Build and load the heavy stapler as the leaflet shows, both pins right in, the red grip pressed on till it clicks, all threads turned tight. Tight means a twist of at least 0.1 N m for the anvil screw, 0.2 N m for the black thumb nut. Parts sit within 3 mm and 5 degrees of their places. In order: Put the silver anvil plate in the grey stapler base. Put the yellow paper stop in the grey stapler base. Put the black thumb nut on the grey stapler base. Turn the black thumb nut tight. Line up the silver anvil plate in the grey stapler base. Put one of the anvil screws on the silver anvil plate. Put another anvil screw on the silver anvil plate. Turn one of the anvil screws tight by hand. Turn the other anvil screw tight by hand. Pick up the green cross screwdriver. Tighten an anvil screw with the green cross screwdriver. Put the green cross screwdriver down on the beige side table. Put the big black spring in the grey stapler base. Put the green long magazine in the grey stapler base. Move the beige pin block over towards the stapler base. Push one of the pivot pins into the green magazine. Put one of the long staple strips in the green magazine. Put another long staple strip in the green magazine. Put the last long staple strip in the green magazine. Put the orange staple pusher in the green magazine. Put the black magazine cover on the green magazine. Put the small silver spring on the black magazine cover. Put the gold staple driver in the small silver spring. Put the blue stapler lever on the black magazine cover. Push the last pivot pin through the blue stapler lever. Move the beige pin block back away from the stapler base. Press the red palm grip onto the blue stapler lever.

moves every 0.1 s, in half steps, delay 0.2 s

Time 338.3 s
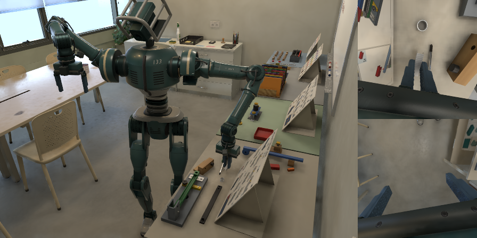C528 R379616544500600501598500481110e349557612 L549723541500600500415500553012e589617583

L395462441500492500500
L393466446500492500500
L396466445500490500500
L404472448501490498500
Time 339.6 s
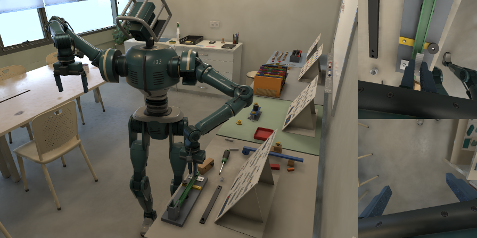C528 R379616544500600501598500481110e349557612 L508714518500600500409500542012e569631553

L501506496510500520500
L501504496510500522500
L502502494510500522500
L503504497509500518500
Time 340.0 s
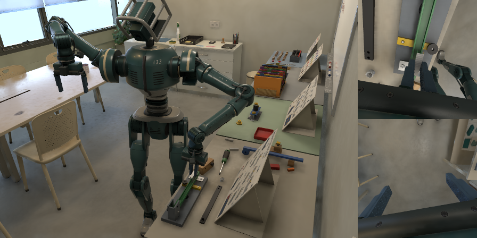C528 R379616544500600501598500481110e349557612 L508715518492600504409491541012e571631555

L503506497505500510500
L501508498501500504500
L500510500
L500512500499500497500
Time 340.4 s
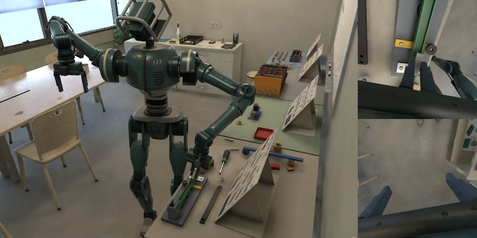C528 R379616544500600501598500481110e349557612 L508716517478597511412476540012e573631557

L503508499497500495500
L503504499497500491500
L502502501494500487500
L499504502492500485500
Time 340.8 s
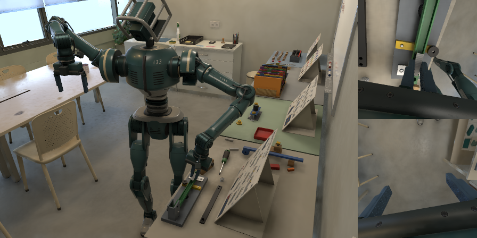C528 R379616544500600501598500481110e349557612 L509718517479597510411476540012e572632556

L498504499492500485500
L498502499494500485500
L498502499494500487500
L497502501494500487500
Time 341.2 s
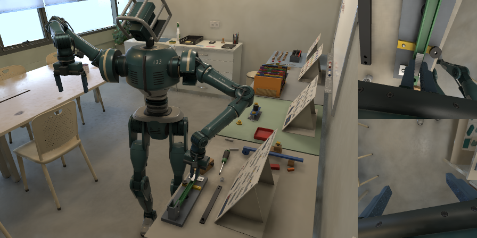C528 R379616544500600501598500481110e349557612 L509719517489599505409488541012e570633555

L499502502495500488500
L499504502497500491500e491496489
L501504504
L500502506
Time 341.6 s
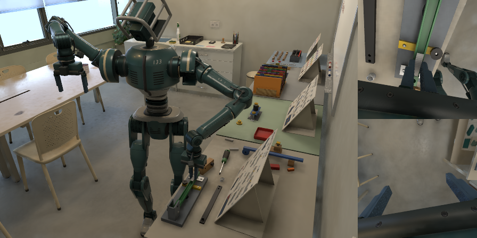C528 R379616544500600501598500481110e349557612 L508719517499600501409499541012e568634553

hold
hold
L502500501500500500510
hold
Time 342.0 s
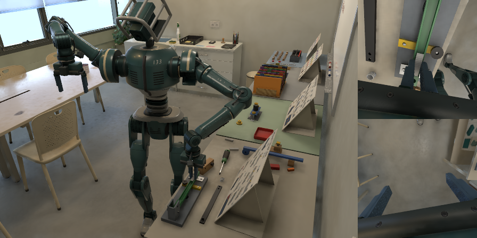C528 R379616544500600501598500481110e349557612 L508720518501600500409501541012e568633552

L500500500
hold
hold
hold
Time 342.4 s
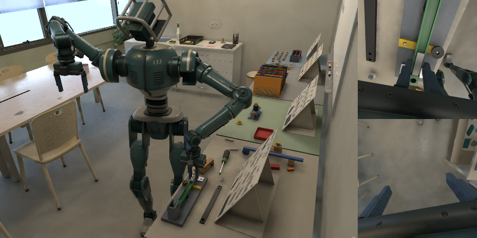C528 R379616544500600501598500481110e349557612 L508720518501600500409501541022e568633552

L505478512500494500509
L509460530500486500500
L523476566500466500500
L534504602500450500500
L542516617500442500500
